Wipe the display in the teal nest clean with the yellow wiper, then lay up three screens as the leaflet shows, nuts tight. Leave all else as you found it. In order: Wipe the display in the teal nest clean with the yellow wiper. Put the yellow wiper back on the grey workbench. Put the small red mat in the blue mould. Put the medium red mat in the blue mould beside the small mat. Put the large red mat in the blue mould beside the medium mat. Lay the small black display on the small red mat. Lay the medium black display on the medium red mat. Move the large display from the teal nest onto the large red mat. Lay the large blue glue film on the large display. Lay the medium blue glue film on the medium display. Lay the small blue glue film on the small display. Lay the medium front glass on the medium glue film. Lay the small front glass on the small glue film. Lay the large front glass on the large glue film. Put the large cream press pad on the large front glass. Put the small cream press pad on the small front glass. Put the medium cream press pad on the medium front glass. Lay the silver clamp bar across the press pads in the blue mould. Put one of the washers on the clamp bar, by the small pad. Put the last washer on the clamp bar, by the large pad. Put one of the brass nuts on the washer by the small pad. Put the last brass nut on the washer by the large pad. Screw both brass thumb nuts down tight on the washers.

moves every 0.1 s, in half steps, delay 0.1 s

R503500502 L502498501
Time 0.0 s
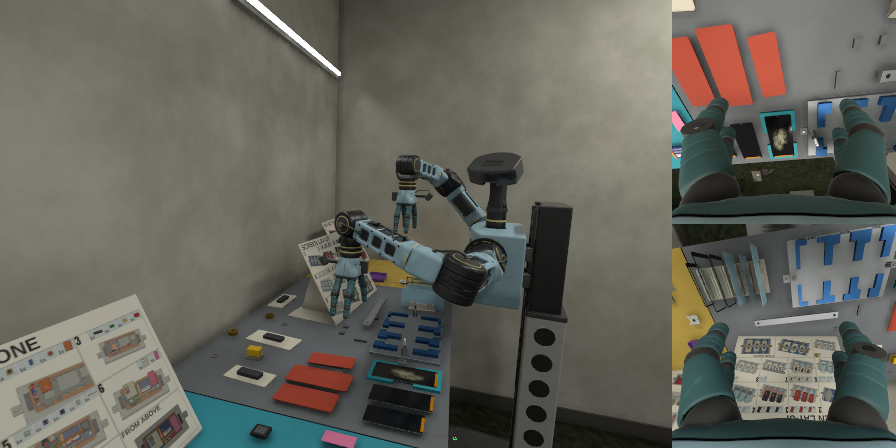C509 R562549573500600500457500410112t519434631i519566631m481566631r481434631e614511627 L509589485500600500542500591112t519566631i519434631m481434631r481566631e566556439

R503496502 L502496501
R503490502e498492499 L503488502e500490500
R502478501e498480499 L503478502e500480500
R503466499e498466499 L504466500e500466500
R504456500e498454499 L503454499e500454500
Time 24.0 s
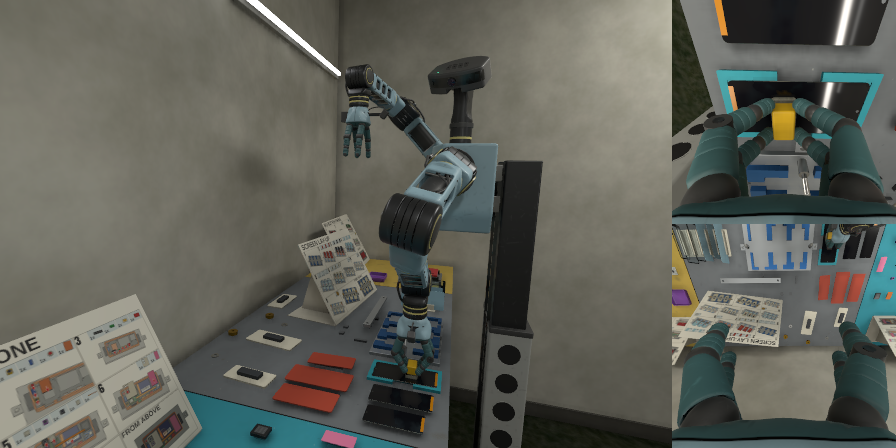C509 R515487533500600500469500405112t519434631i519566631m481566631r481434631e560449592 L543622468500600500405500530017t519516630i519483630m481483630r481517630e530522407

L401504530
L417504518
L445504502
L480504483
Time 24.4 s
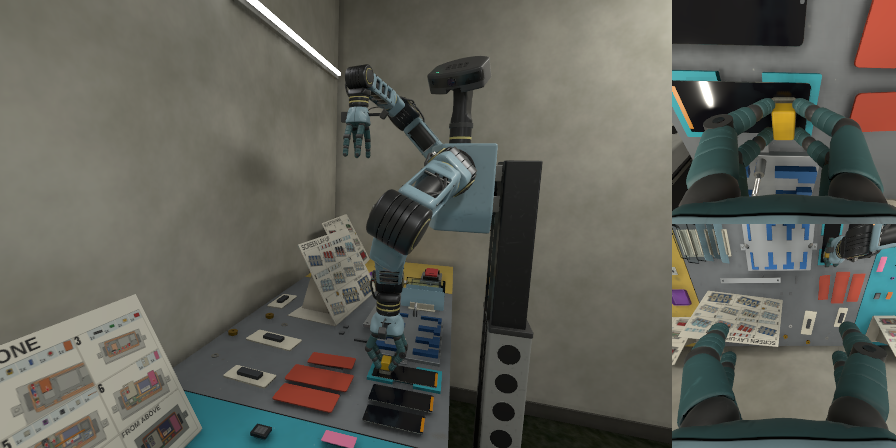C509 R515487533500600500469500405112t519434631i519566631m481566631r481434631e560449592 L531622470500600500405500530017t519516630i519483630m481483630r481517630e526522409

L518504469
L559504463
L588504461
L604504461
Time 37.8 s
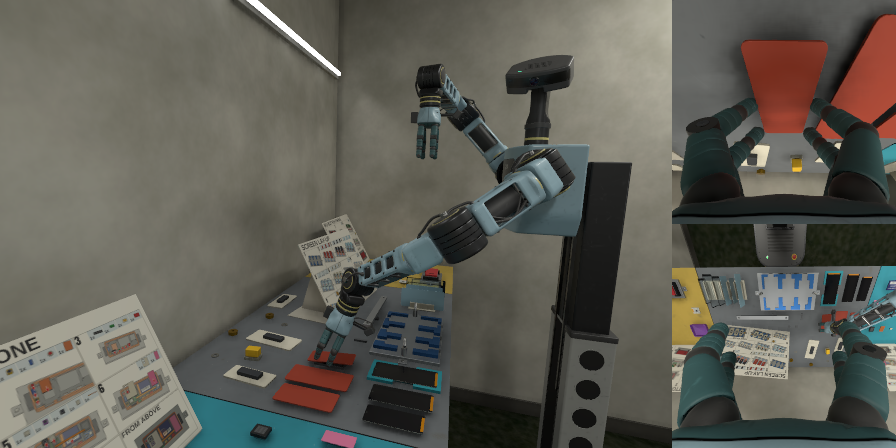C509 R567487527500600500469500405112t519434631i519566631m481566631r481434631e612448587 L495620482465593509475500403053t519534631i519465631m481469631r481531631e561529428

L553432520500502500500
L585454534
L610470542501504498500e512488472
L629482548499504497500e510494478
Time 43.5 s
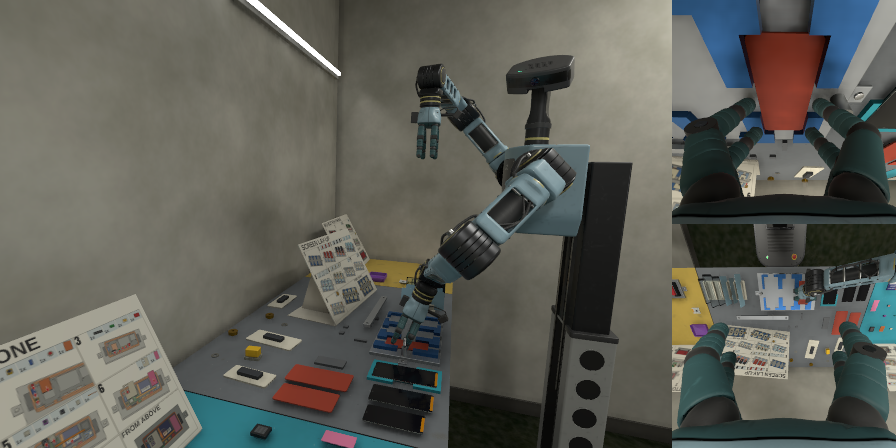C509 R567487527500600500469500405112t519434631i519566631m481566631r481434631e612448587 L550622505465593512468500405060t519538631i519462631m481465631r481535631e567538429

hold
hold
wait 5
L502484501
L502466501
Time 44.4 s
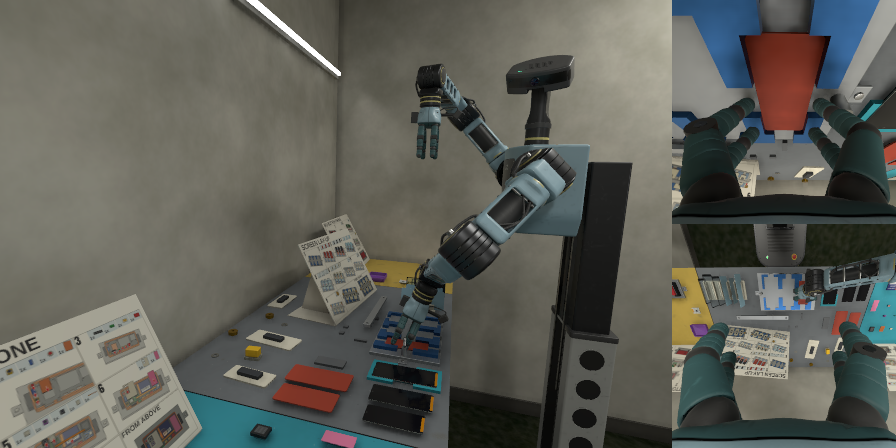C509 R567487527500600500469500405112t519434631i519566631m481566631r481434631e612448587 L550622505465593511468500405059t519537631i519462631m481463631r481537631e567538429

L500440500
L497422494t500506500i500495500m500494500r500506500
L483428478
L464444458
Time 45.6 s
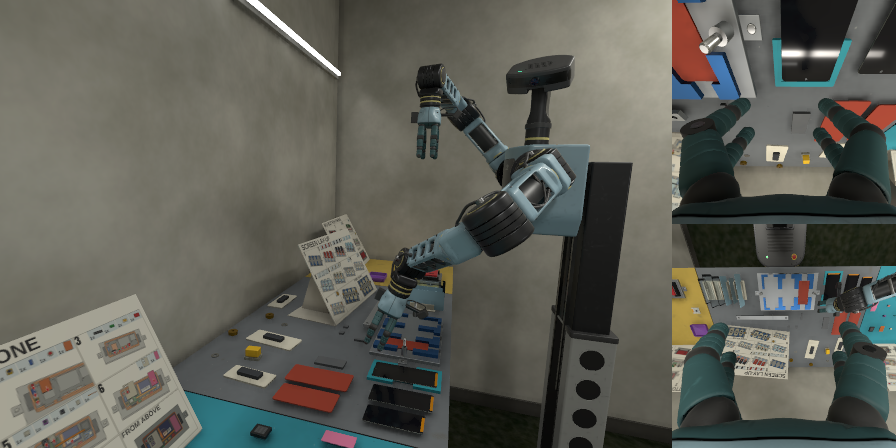C509 R567487527500600500469500405112t519434631i519566631m481566631r481434631e612448587 L525609476466593512468500405070t519543631i519457631m481457631r481543631e572520408

L407504390
L407504390
L407504390
L409502391
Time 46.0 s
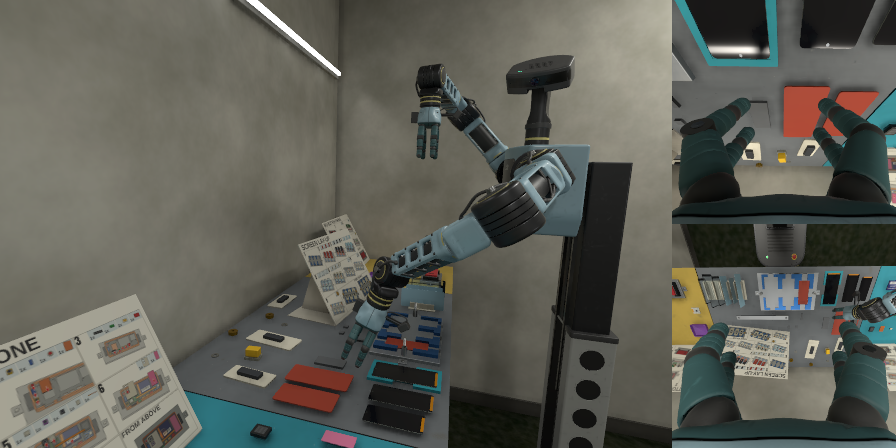C509 R567487527500600500469500405112t519434631i519566631m481566631r481434631e612448587 L510610458466593512469500405070t519543631i519457631m481457631r481543631e573516406

L417502400
L430500414497500501500
L447500436
L463498457
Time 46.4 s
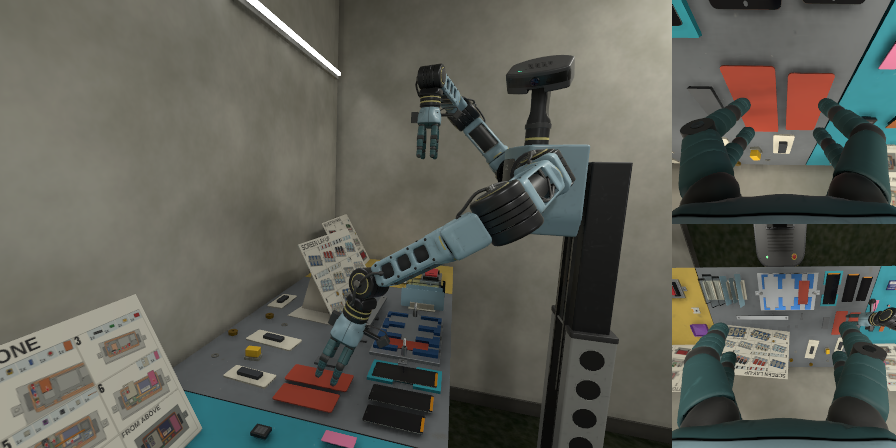C509 R567487527500600500469500405112t519434631i519566631m481566631r481434631e612448587 L496611442467594511469500405070t519543631i519457631m481457631r481543631e572517407

L481498477
hold
hold
hold
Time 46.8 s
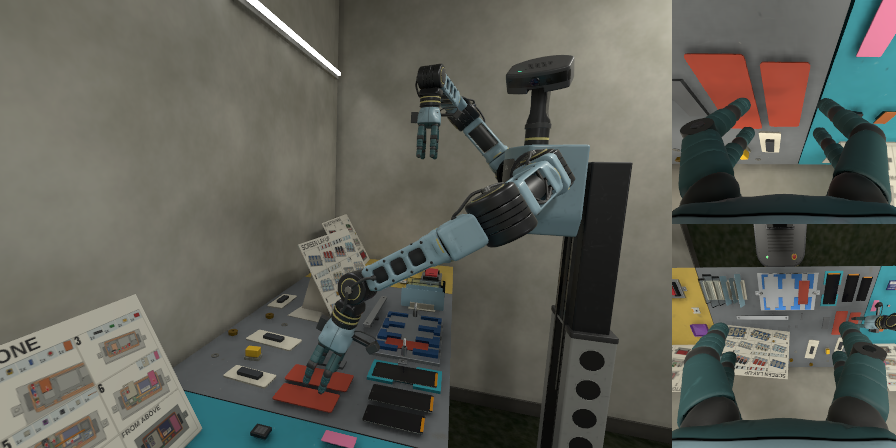C509 R567487527500600500469500405112t519434631i519566631m481566631r481434631e612448587 L492611437467594511469500405070t519543631i519457631m481457631r481543631e571518408

hold
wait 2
L492506505
L479518508
L459536515
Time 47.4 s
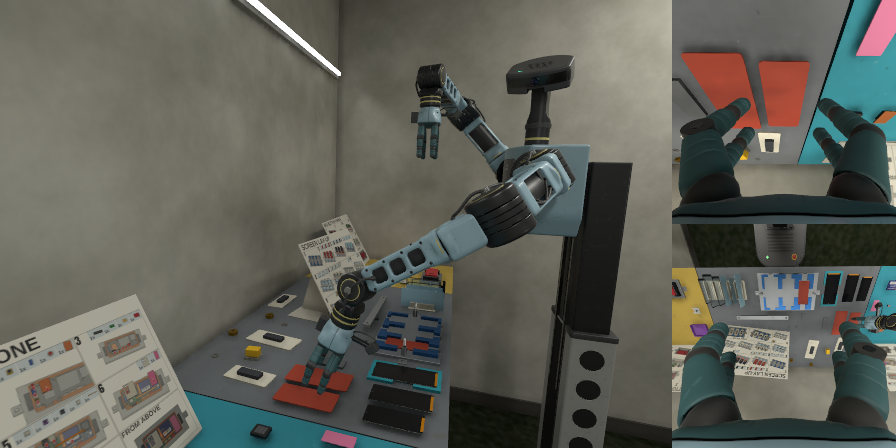C509 R567487527500600500469500405112t519434631i519566631m481566631r481434631e612448587 L491612438466594511469500405070t519543631i519457631m481457631r481543631e570519409

L444550520
L444556520
L457554519
L475544511
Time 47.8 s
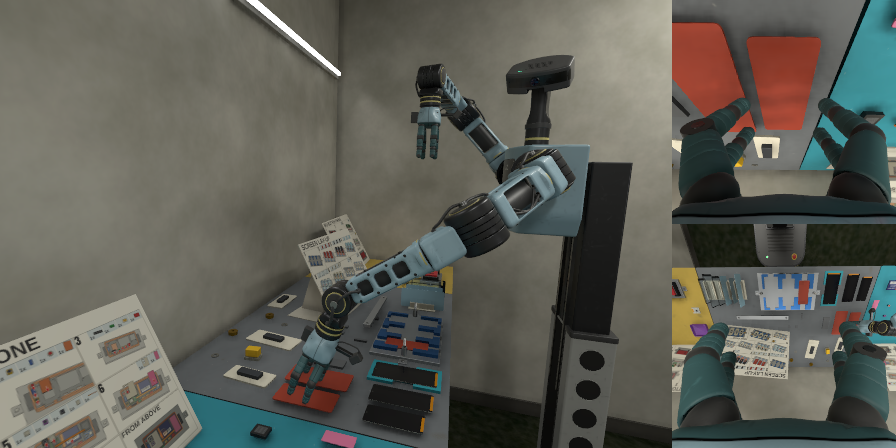C509 R567487527500600500469500405112t519434631i519566631m481566631r481434631e612448587 L482621441467594511468500405070t519543631i519457631m481457631r481543631e564527421

L491532507
L499518502
hold
hold
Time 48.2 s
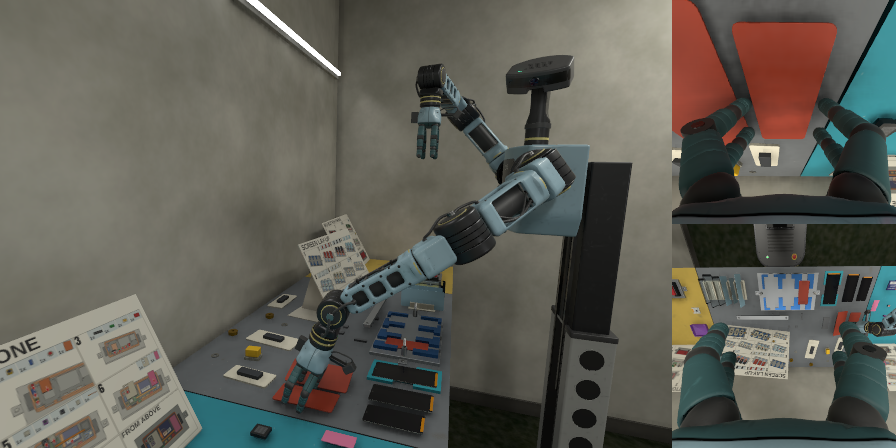C509 R567487527500600500469500405112t519434631i519566631m481566631r481434631e612448587 L481625441467594511469500405070t519543631i519457631m481457631r481543631e563531427

L503500502500500500500
hold
Li500499500
Lt499499500
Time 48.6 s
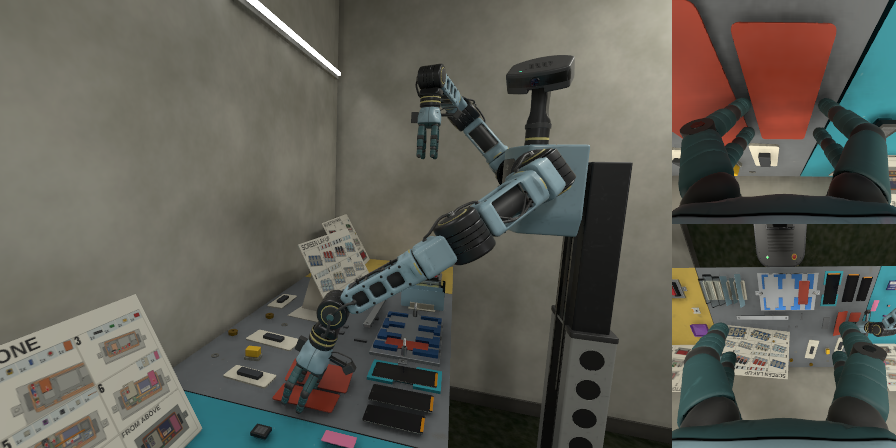C509 R567487527500600500469500405112t519434631i519566631m481566631r481434631e612448587 L481625441467594511469500405070t518543631i519457631m481457631r481543631e563531427

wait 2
Lt500495500i500505500m500505500r500495500
hold
Lt501495500m500505500r500495500
Lt501499500i500501500m500501500r500499500
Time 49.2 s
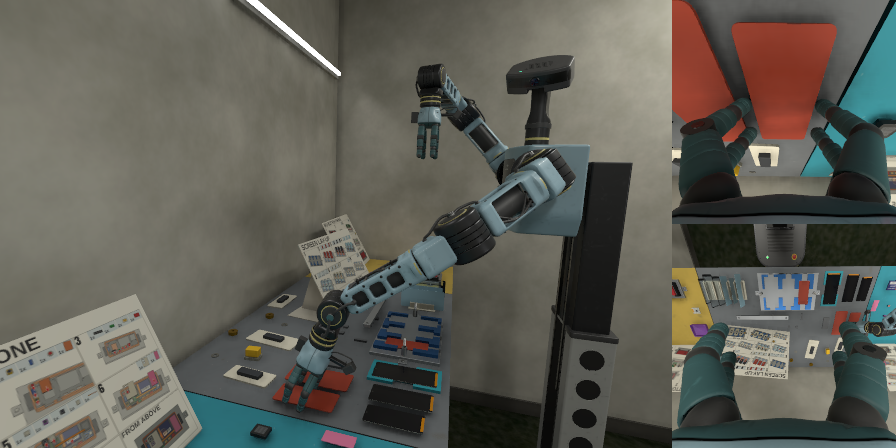C509 R567487527500600500469500405112t519434631i519566631m481566631r481434631e612448587 L481625441467594511469500405063t518539631i519459631m481462631r481538631e563531427

Lt500497500i500505500m500504500r500496500
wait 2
Lt500497500i500505500m500503500r500497500
L503494502
L503482502
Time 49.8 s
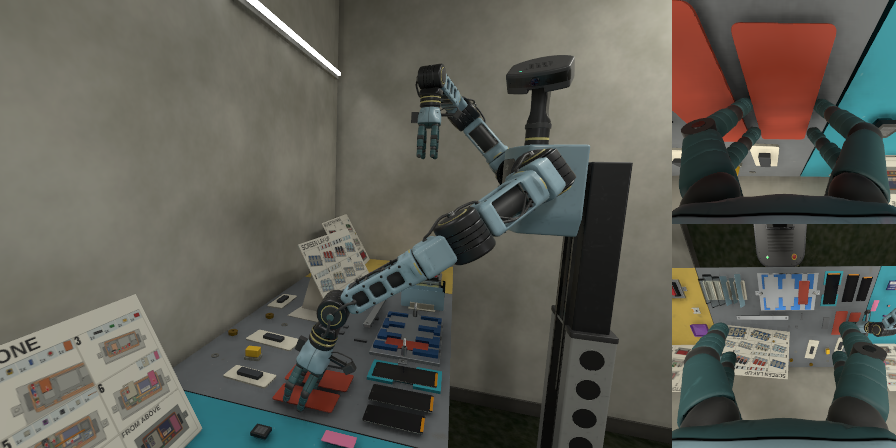C509 R567487527500600500469500405112t519434631i519566631m481566631r481434631e612448587 L481625441467594511469500405061t518538631i519460631m481466631r481534631e563531427

L502456504e499468474
L502426504t500496500i500505500m500501500e503448455
L513414517
L528422540
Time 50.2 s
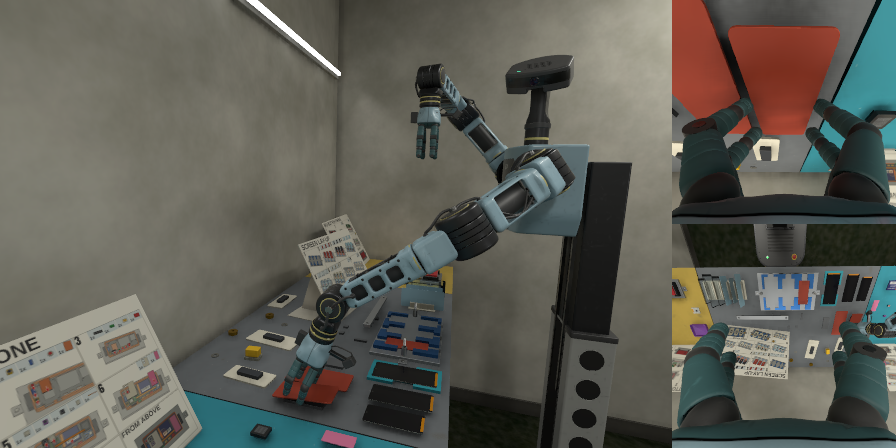C509 R567487527500600500469500405112t519434631i519566631m481566631r481434631e612448587 L481616442466594511469500405061t518537631i519461631m481467631r481534631e563524420

L545440569
L560456596
L571468616
L576474626
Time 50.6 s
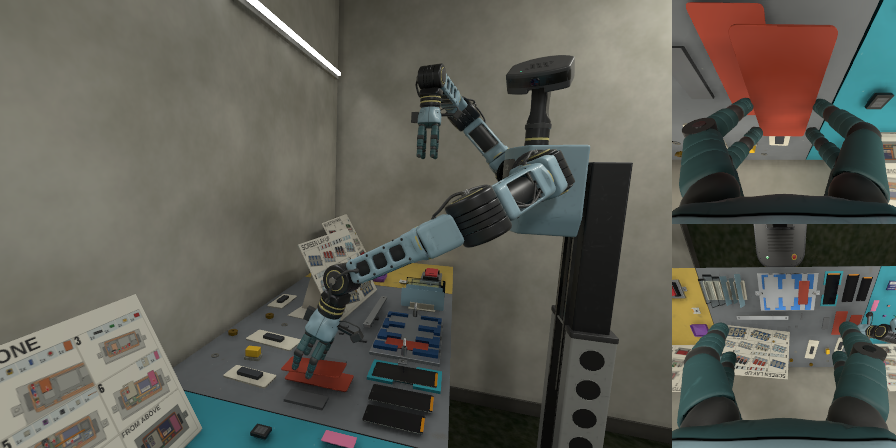C509 R567487527500600500469500405112t519434631i519566631m481566631r481434631e612449587 L487608452466594511469499405061t518537631i519461631m481467631r481534631e565519415

L579476630
L580476628t500498500e487500518
L584478626501500498500e482502527
L588482622i500505500e478504533
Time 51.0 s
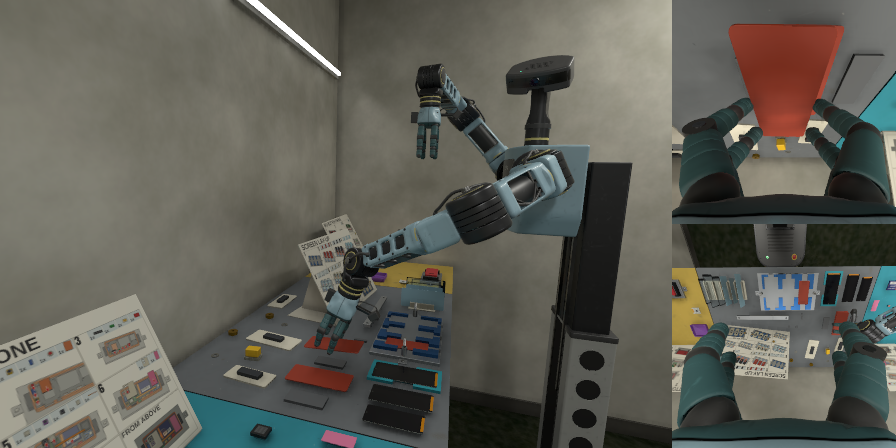C509 R567487527500600500469500405112t519434631i519566631m481566631r481434631e612448587 L501604475466594511469500405061t518538631i519461631m481467631r481534631e564518417

L597488615t500497500e482514534
L605494609e484520535
L612500601
L618506595
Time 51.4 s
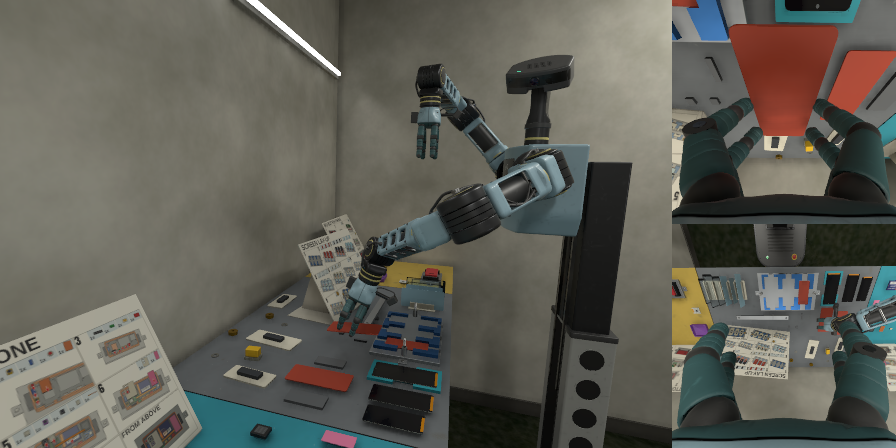C509 R567487527500600500469500405112t519434631i519566631m481566631r481434631e612448587 L514603491467594511469500405061t518537631i519461631m481467631r481534631e561521422

L620508592
L621510590
L621510590
L623510591e490542576
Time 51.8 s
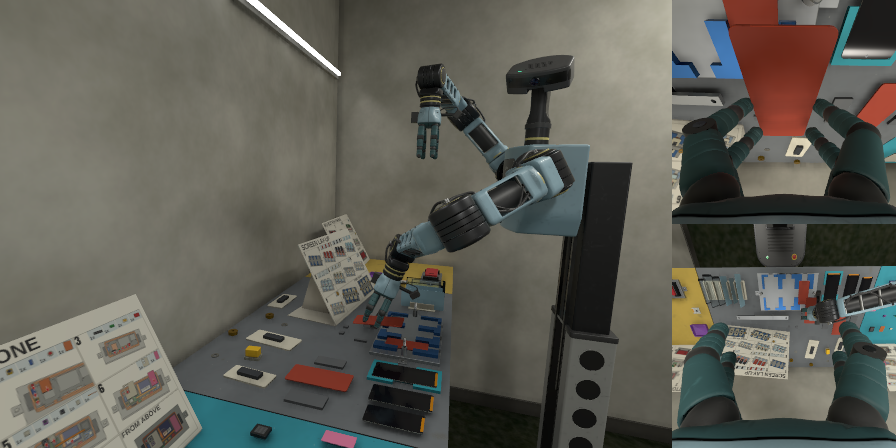C509 R567487527500600500469500405112t519434631i519566631m481566631r481434631e612448587 L533605506467594511469500405061t518537631i519461631m481467631r481534631e559527430

L619512586
L610518581501502498500
L588534563
L560556544
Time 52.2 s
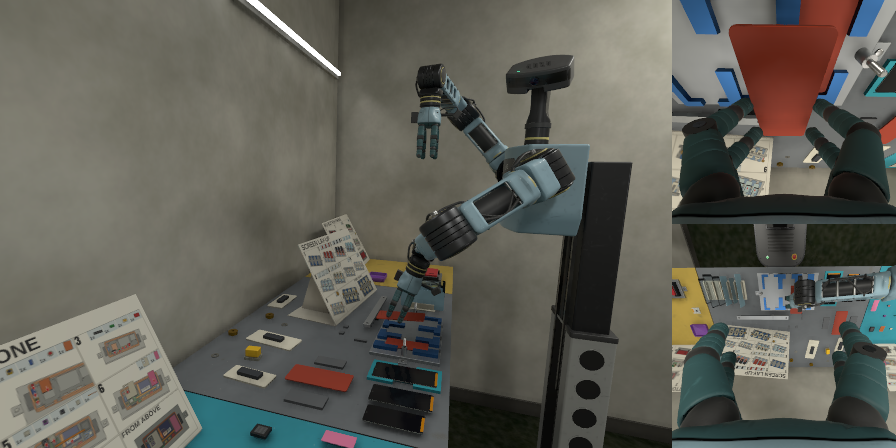C509 R567487527500600500469500405112t519434631i519566631m481566631r481434631e612448587 L553608521467594511469500405061t518537631i519461631m481467631r481534631e559535443

L534566525
L516560512
L509540505
L504520500
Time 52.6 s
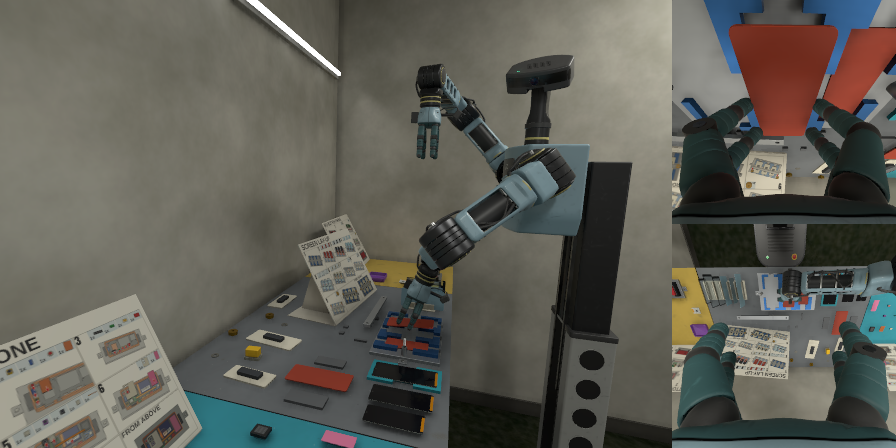C509 R567487527500600500469500405112t519434631i519566631m481566631r481434631e612448587 L557618524468594511468500405061t518537631i519461631m481467631r481534631e561540448

L503508499
hold
hold
hold
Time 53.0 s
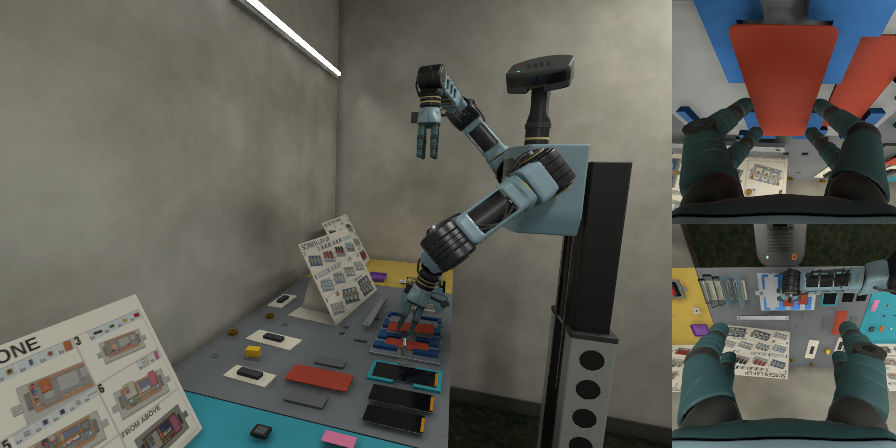C509 R567487527500600500469500405112t519434631i519566631m481566631r481434631e612448587 L557619524468594511468501405061t518537631i519461631m481467631r481534631e562540448

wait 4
L503504499500500504500
L504508498500498507500
L504514498502498508500
L503516499
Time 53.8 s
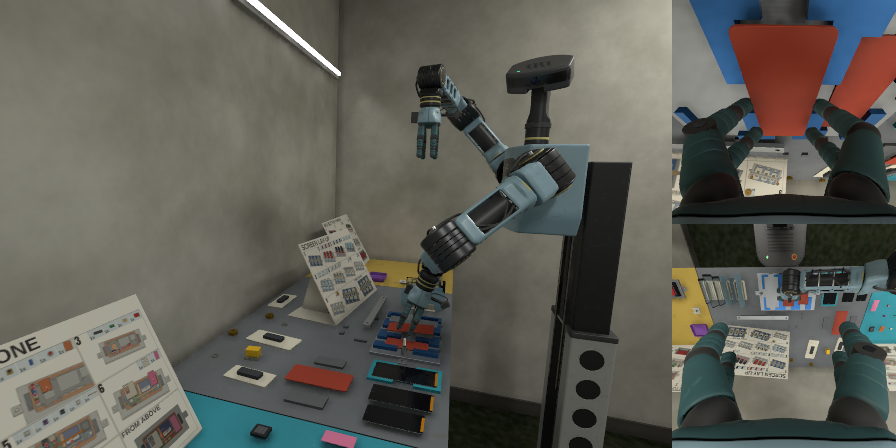C509 R567487527500600500469500405112t519434631i519566631m481566631r481434631e612448587 L557620524465593511469500405061t518537631i519461631m481467631r481534631e562541448

hold
L503506502501500503500
hold
L501500503
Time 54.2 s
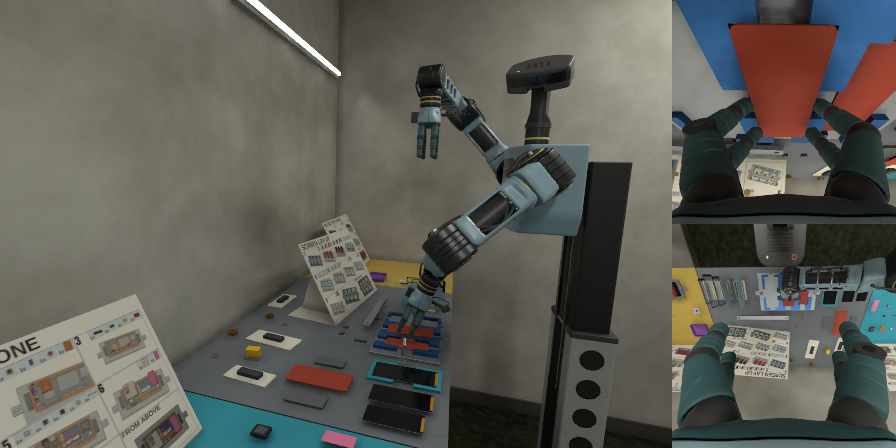C509 R567487527500600500469500405112t519434631i519566631m481566631r481434631e612448587 L557622524464592512469500405061t518537631i519461631m481467631r481534631e563542448

L499500502
L497500501
hold
hold
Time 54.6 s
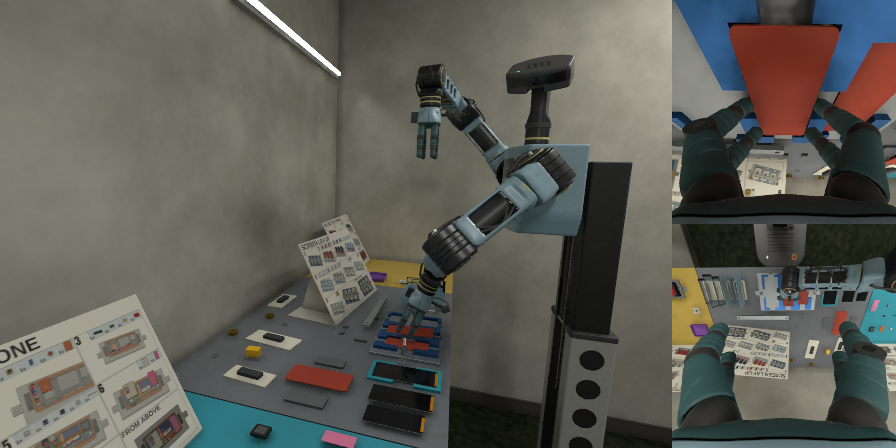C509 R567487527500600500469500405112t519434631i519566631m481566631r481434631e612448587 L557622524463592512469500405061t518538631i519461631m481467631r481534631e563542448

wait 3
Lt500498500i500503500
Lt500501500i500501500
Lt500502500i500498500m500498500r500502500
Lt500504500i500496500m500495500r500505500
Lt500504500i500496500
